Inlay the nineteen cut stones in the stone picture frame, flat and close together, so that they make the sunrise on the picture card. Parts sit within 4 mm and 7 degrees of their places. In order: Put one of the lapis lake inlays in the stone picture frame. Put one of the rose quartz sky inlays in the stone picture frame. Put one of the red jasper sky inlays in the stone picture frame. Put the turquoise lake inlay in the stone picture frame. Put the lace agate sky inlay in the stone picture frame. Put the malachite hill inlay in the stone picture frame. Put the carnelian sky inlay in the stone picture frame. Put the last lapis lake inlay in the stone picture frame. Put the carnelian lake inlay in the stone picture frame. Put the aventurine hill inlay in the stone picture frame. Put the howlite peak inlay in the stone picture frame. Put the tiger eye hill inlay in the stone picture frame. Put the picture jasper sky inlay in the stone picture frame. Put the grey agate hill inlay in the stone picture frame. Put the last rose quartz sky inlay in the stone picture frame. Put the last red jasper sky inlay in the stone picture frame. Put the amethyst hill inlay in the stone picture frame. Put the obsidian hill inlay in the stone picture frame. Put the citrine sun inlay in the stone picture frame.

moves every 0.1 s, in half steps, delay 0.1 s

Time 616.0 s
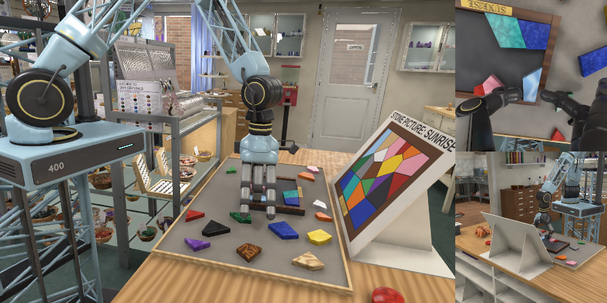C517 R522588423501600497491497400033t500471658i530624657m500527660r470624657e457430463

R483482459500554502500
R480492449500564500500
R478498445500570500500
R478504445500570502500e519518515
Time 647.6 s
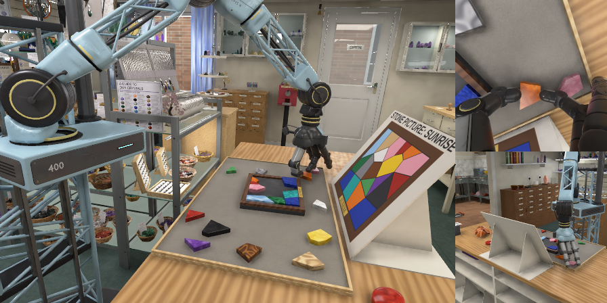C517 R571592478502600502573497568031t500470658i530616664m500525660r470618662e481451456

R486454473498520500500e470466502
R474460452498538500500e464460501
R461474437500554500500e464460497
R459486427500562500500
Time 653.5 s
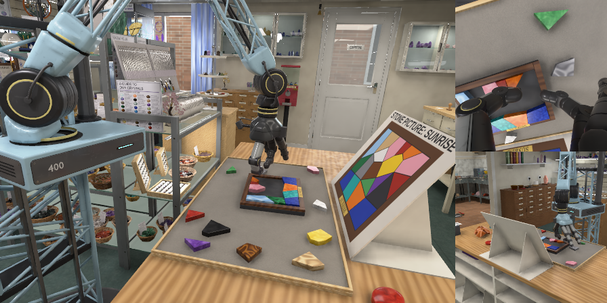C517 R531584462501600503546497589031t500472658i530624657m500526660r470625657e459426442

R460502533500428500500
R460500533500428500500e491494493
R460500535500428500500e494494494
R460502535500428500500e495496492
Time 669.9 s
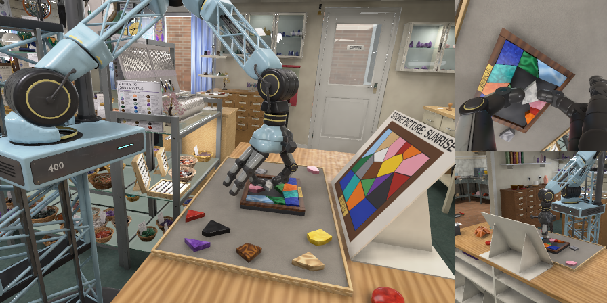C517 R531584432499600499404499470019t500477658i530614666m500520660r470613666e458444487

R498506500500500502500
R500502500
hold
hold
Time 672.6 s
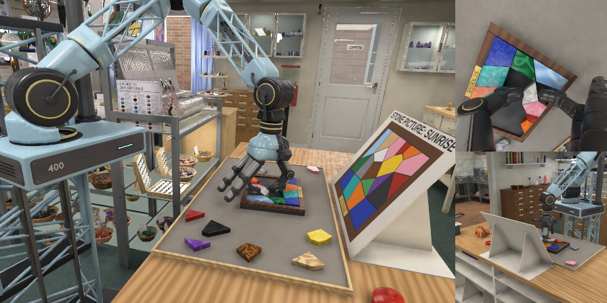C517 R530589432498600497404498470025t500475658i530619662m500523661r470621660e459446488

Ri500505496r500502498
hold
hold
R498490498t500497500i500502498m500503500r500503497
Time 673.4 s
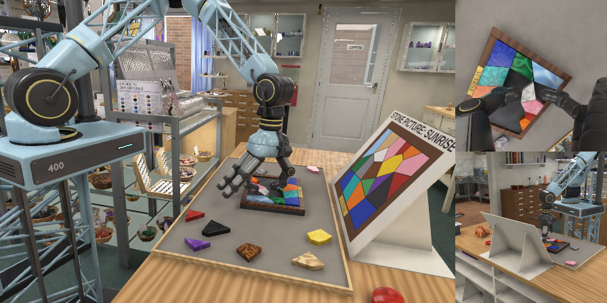C517 R529586430499600497405498468036t500470658i530623659m500529661r470619662e458444486

R475490406500474502500r500503497e520480440
R472494394500472502500r500503497e523480434
R470496390500470502500r500503497e523482428
R470498390500470502500
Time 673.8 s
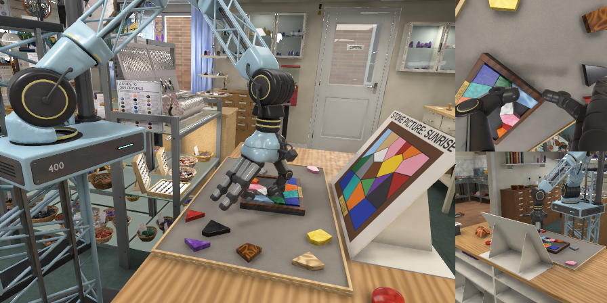C517 R524584411498600497413497452040t500467658i530623659m500530661r470617664e461439474

R470502392498472502500r500505496
R472504394498472502500r500506495
R473506398498472502500r500505496
R478510411500476502500r500505496
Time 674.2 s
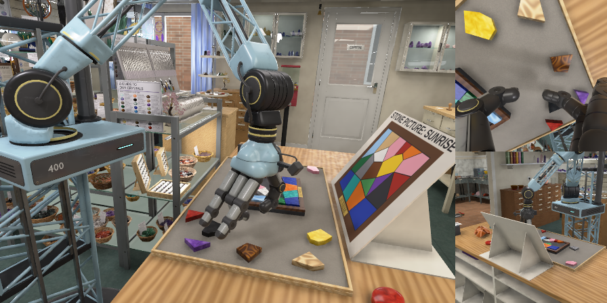C517 R517584388497600496425495433040t500467658i530623659m500530661r470618663e466436457

R483516429500482500500r500505496
R489524455498488500500r500505496
R492528475498494500500
R497522490
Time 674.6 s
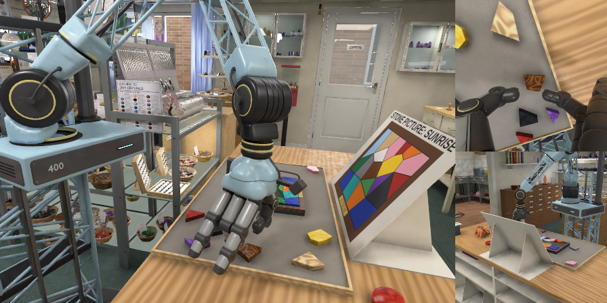C517 R513588373497600496436495423040t500467658i530623659m500530661r470623658e471436444

R500512498
R500504500r500502498
hold
hold
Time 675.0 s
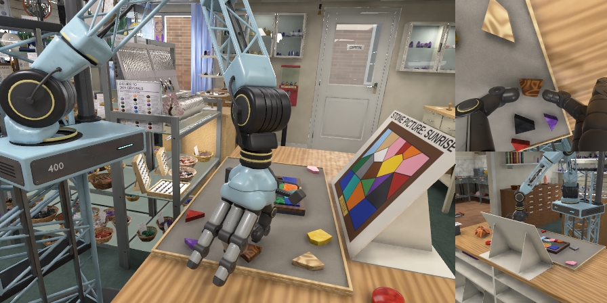C517 R513591371497600496437495423040t500467658i530623659m500530661r470623659e473438442

R498506500t500504500i500502498m500496499r500502498e506506506
R498512500500498500500t500506500m500494499
R498510502
Rt500504500m500495500
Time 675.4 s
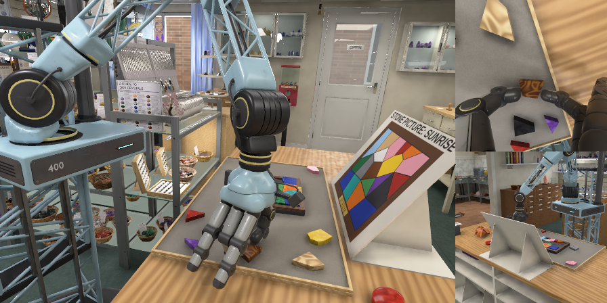C517 R513593371497600495437495422032t500471658i530622659m500527660r470622659e474439443

Rt500498500m500500501
R500500500t500499499i500501499m500498499r500501499
Ri500499501r500499501
Rt500501499i500498502m500497498r500498501
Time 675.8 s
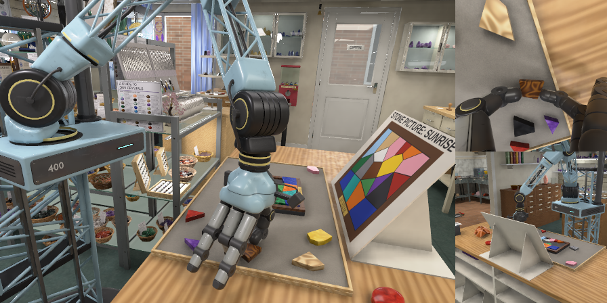C517 R512593372497600495437495422031t500471658i530622660m500525660r470621660e474439443

R500498500i500498502m500497499r500498501
R500490500r500499501
R502480502i500498501r500495504
R505468514500494500500
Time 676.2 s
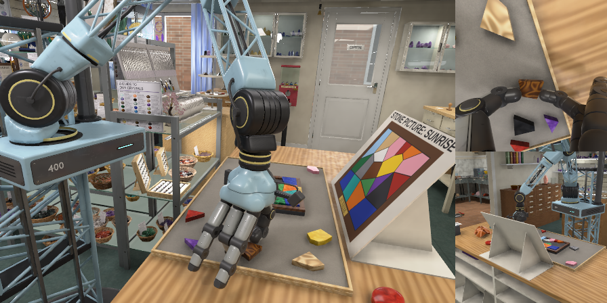C517 R513592372497600495437495422031t500470658i530618663m500525660r470619662e473439443

R510458531500484500500r500498501
R518462561500472500500r500499501
R526474582500462500500i500505496r500498501
R533486596500456502500
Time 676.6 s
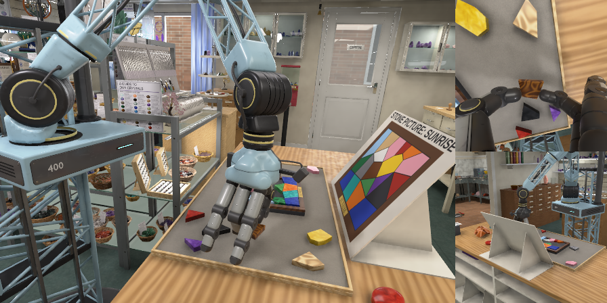C517 R516584381498600495450495414031t500470658i530613667m500525660r470616665e467433447

R533492598500454502500r500499500
R533494600500454500500r500500499
R533496598500454500500e479496536
R533498600502454500500e483500535
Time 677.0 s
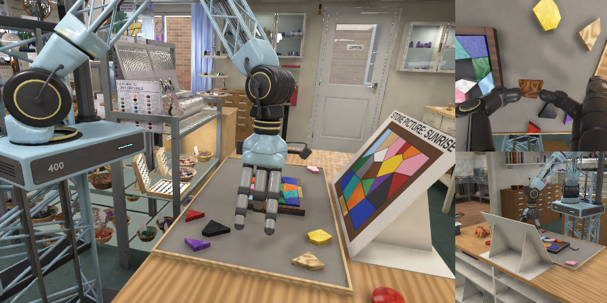C517 R523582402499600494482494402031t500470658i530615666m500525660r470613666e461430455

R533500600502456500500e486500531
R533500598500456500500
R531502592500456500500
R528504582502462500500
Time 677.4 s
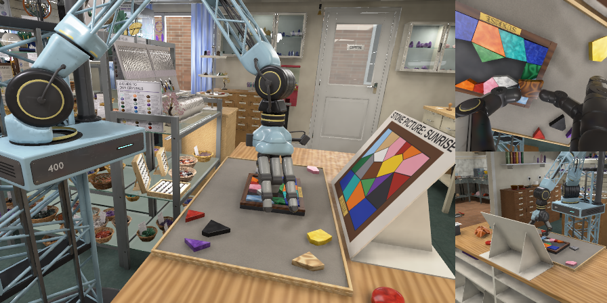C517 R531582423501600494515494401031t500470658i530615666m500525660r470613665e458431463

R523506565502470500500
R516510549502478500500
R511512535502484498500
R505512518500492498500
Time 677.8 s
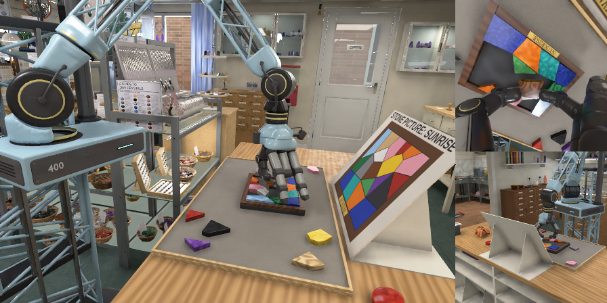C517 R535584436502600495536494407031t500470658i530615666m500525660r470613665e457432466

R502510504
R500506500502500500500
hold
hold
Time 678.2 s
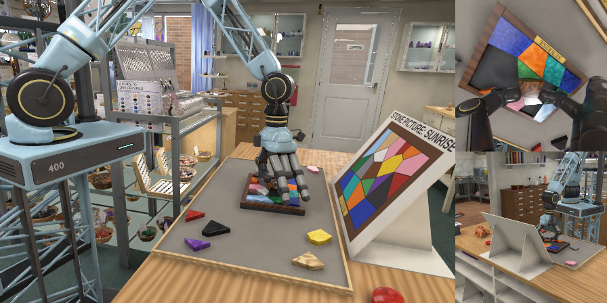C517 R536586437502600495538495408031t500470658i530615666m500525660r470613665e459433467

hold
hold
R500500500500502500500
R498504500
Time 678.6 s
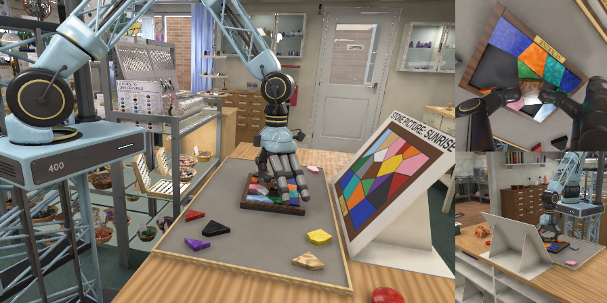C517 R536586437502600495538495408031t500470658i530615666m500525660r470613665e458433466

R500508502
R500512500
R500514500
R498512500
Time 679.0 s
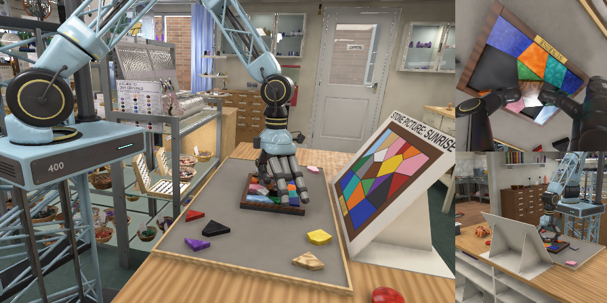C517 R536588437502600495537495407031t500470658i530615666m500525660r470613665e459434466

R498508500
R500504500
hold
R500500500
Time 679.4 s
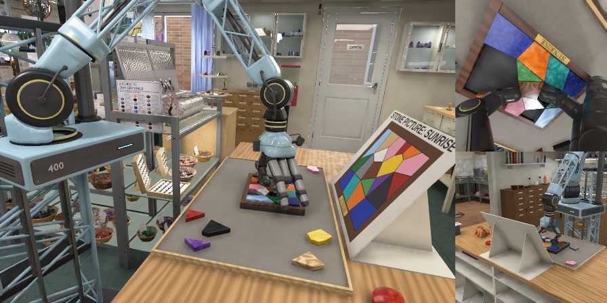C517 R536590438502600495537495407031t500470658i530615666m500525660r470613665e461435467

hold
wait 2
Rt500501500i500502499m500499500
Rt500499500i500501500m500499500
Rm500501500
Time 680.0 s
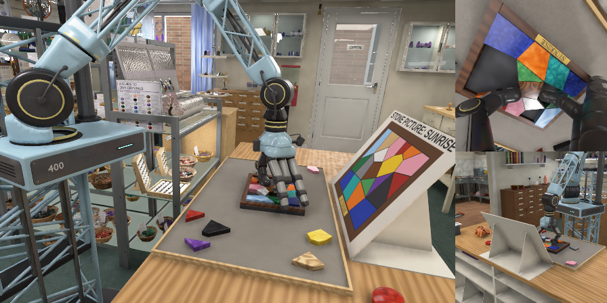C517 R536590438502600495537495407031t500470658i530615665m500525660r470613665e461435467

hold
Rt500498500i500501499m500504500r500502499
Ri500506495m500504500r500507496
Rt500499500i500506495r500507495
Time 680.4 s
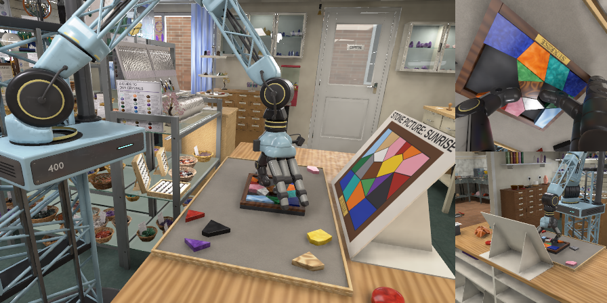C517 R536590438502600495537495407034t500469658i530614666m500527660r470614665e461435467

Ri500509492r500507494
Ri500509492r500505496
Ri500509492r500504497
Ri500507494r500502498
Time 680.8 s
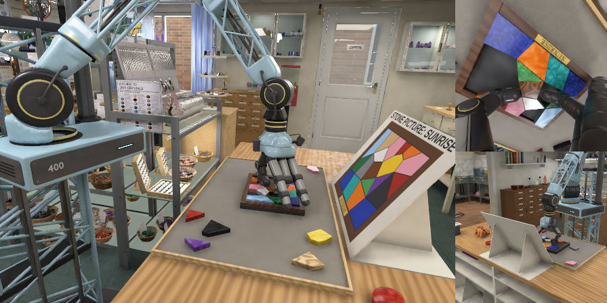C517 R536590438502600495537495407037t500468658i530619662m500529660r470623658e461435467

hold
Rr500501499
R500494498t500499500m500502500
R500486498
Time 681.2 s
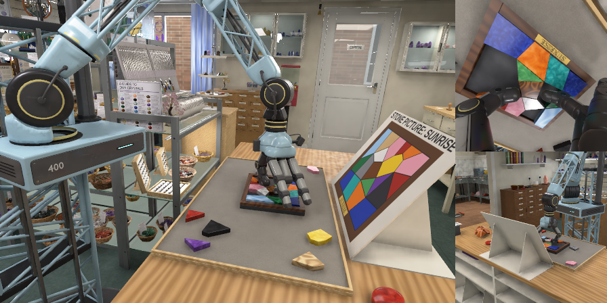C517 R536590438502600495537495407037t500468658i530624657m500529660r470625657e461435467

R501480484
R503478460500498500500
R505480431
R507486409500498500500
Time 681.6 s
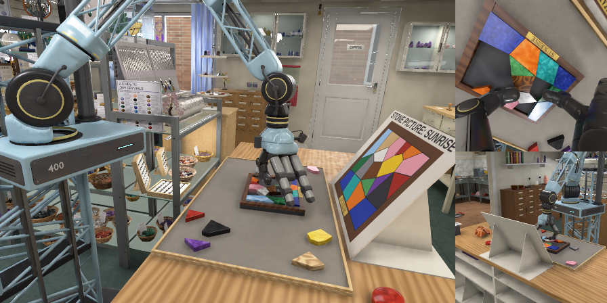C517 R536585432502600495538495408040t500468658i530625657m500531660r470625657e460433464

R510492395500496502500e524502448
R510496389e528506444
R510498389502498500500e528506440
R510498389502496500500
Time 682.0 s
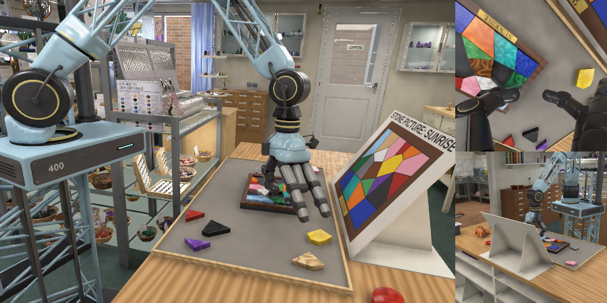C517 R538584410501600496540495408040t500468658i530625657m500531660r470625657e464432453

R510500387
R510502389500496500500
R508504389
R510504391500498500500
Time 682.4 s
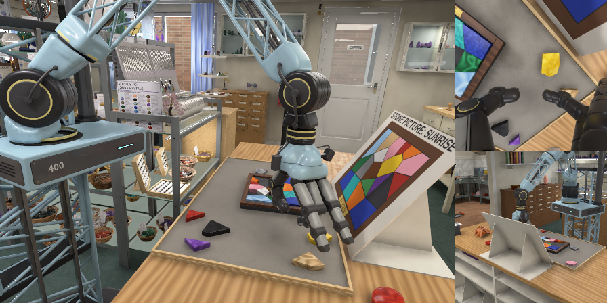C517 R540584386501600497543497410040t500468658i530625657m500531660r470625657e470435439

R511508401500498500500
R508514417500498500500
R504520440
R503524464500498498500
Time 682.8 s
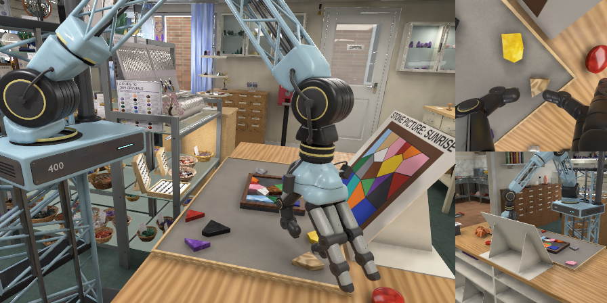C517 R541587366501600497544497410040t500468658i530625657m500531660r470625657e476439426

R501524482
R502518494
R500508500
hold
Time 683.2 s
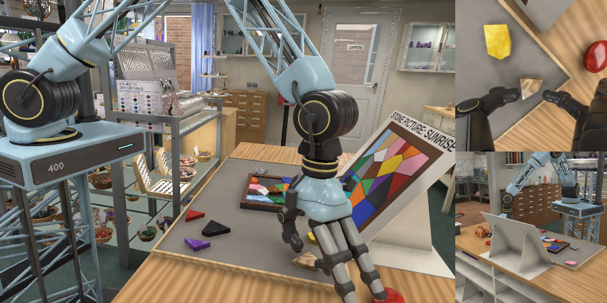C517 R542591363501600498545497411040t500468658i530625657m500531660r470625657e478442421

hold
R500500500
hold
R500504500t500504500m500496500
R500510500t500506500m500493500
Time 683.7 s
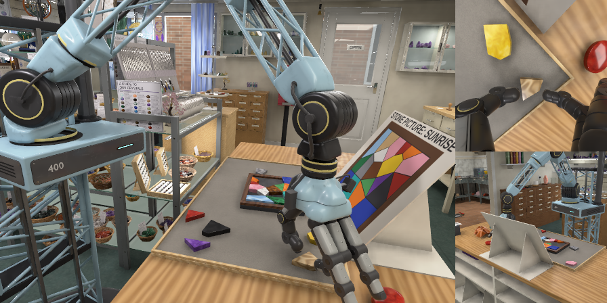C517 R542591363501600497545497411040t500468658i530625657m500531660r470625657e478442421

R500510500m500495500
Rm500495500
Rt500498500m500499500
Rt500499500i500499501m500497499r500497502
Ri500496503r500495505
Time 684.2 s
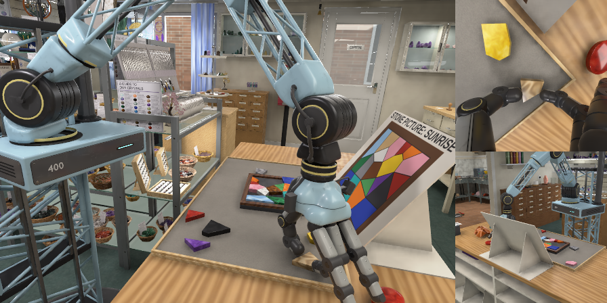C517 R542593363501600497545497411030t500472658i530625657m500525661r470625657e479443421

Rt500501500i500495504m500497499r500495505
Ri500496503m500497499r500494505
R500496500t500502499i500494505r500497502e503502508
R498486500i500494505r500499501
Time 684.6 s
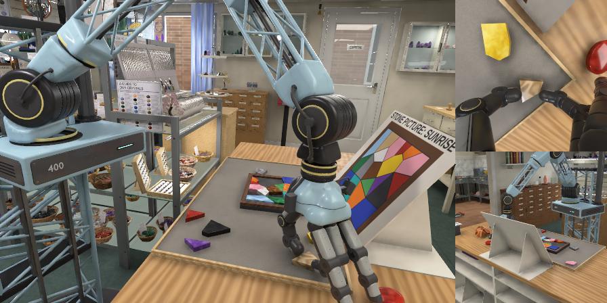C517 R542593363501600497545497411030t500471658i530620661m500524660r470619662e479443421

R497474508500492500500r500496503
R493462521500478500500r500496503
R491462537500462500500r500499501
R486472553500446502500r500499501
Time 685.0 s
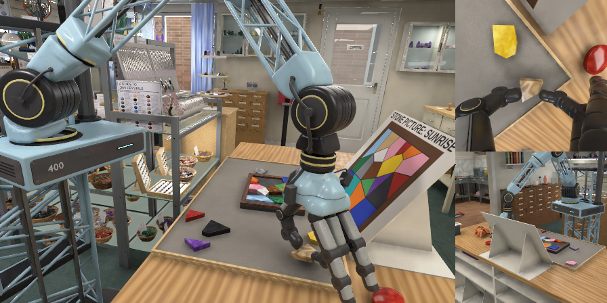C517 R541588365502600497551497414029t500471658i530614666m500524660r470615665e476440423

R482482561500434502500
R481488566500430500500r500502499
R481490568500428500500
R481494568500428502500
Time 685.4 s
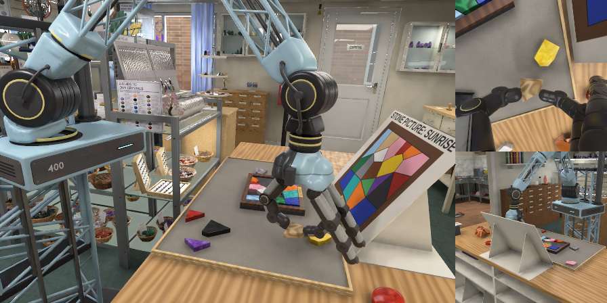C517 R538583377502600498584497446029t500471658i530614666m500524660r470615665e468432424

R481496570500430502500
R481498570502430502500
R481496568502430500500e476482502
R483498565502430500500
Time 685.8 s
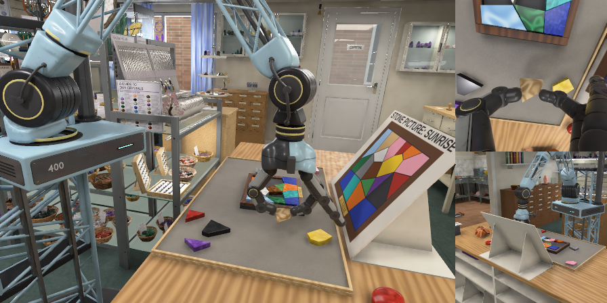C517 R534582392502600499600498497029t500471658i530614666m500524660r470617664e462427423

R483498567500428500500
R481500568500428502500
R481500568500430502500
R481500570502430500500
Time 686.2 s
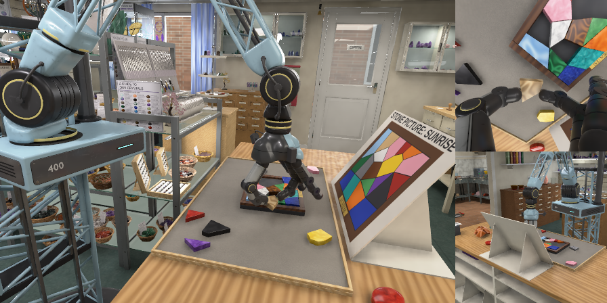C517 R530582407502600500587498549029t500471658i530614666m500524660r470616664e457424424

R481500570502430500500
R481502566500432502500
R484502559500438502500
R488504551502446500500
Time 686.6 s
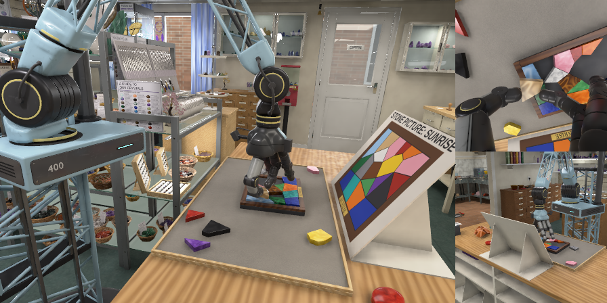C517 R526583421501600501551498586029t500471658i530614666m500524660r470616664e455422423

R489506539502458500500
R490510531500470500500
R495512520500480500500
R499510510
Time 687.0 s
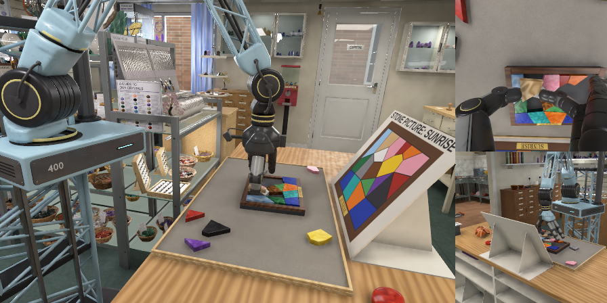C517 R524584431501600502520498598029t500471658i530614666m500524660r470616664e455422423

R500506500
R500504500
hold
hold
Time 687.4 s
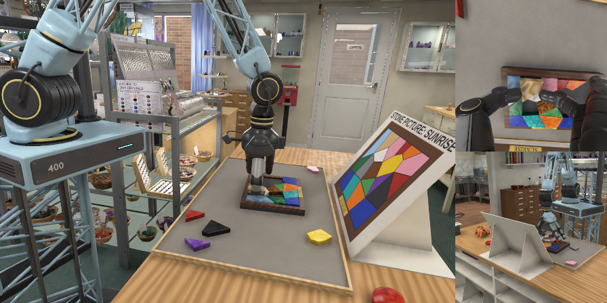C517 R524586432501600502516498599029t500471658i530614666m500524660r470616664e456423423

hold
R500502498500498500500
R500506498
R500510498500498500500
R498512500
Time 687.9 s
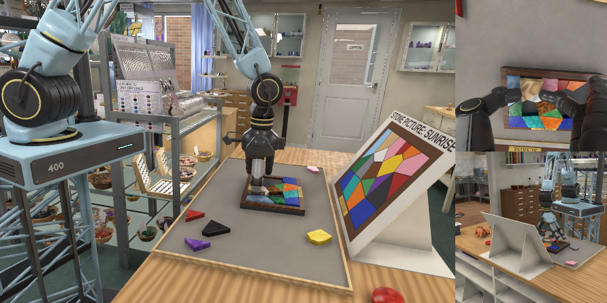C517 R524586432501600502515498599029t500471658i530614666m500524660r470616664e457423423

R498510500
R500504500
hold
R500500500
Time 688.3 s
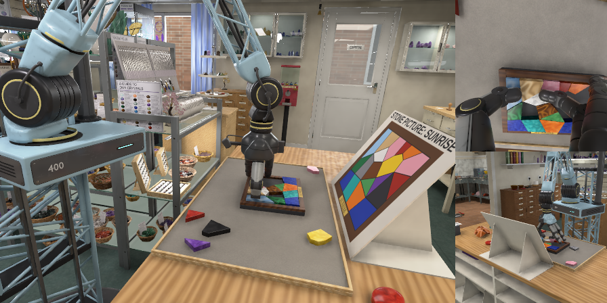C517 R524588432500600502515498599029t500471658i530614666m500524660r470616664e458424423

hold
hold
hold
Rt500501500m500499500r500501499
Rt500499500m500499500r500501500
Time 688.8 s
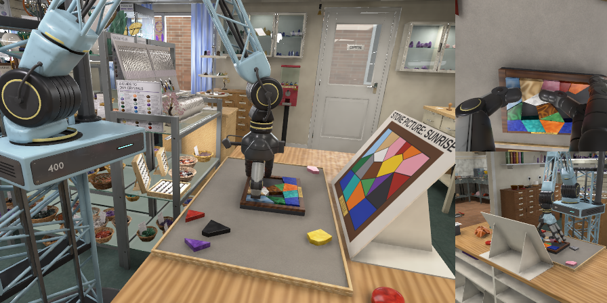C517 R524589432500600502515498599029t500471658i530614666m500524660r470616664e458424423

Rm500501500
Rr500501499
Rt500498500i500501499m500502500
Ri500505496m500504500r500504497
